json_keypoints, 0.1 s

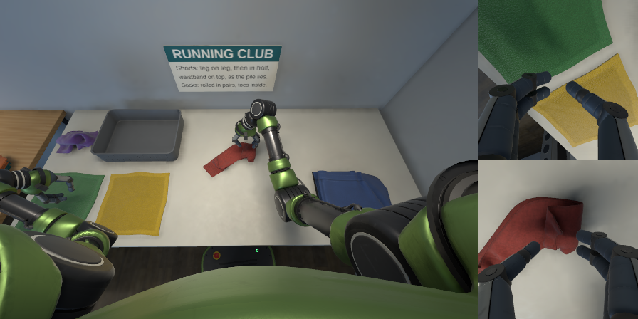R 582 -96 882, 0 -8 -100, -11 -99 8, 48, tips 0 -33 146, 12 32 147, -12 32 147. L 407 636 928, 0 0 -100, 72 -69 0, 20, tips 0 19 145, 12 -18 147, -12 -18 147. Base. Camera 99 -5 1619, 48 -6 -88, -11 -99 0
{"right": {"points": [582.8, -86.7, 1001.5, 586.1, -62.6, 879.2, 578.8, -130.2, 884.7], "thumb": [0.0, -33.2, 145.9], "index": [11.5, 32.1, 147.0], "middle": [-11.5, 32.1, 147.0]}, "left": {"points": [407.0, 635.5, 1048.1, 421.8, 621.9, 928.2, 393.2, 649.5, 928.1], "thumb": [0.0, 19.0, 145.2], "index": [11.5, -17.6, 146.6], "middle": [-11.5, -17.9, 146.8]}, "base": [0.0, 0.0, 0.000]}

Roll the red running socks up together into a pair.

{"right": {"points": [577.4, -124.7, 992.2, 584.0, -84.2, 874.6, 573.4, -150.2, 870.3], "index": [11.5, 31.8, 147.0], "middle": [-11.5, 31.8, 147.0]}, "left": {"points": [406.9, 635.2, 1048.2, 421.7, 621.7, 928.2, 393.1, 649.3, 928.2], "thumb": [0.0, 19.1, 145.2], "index": [11.5, -17.0, 147.0], "middle": [-11.5, -17.7, 146.8]}, "base": [0.0, -0.2, 0.000]}
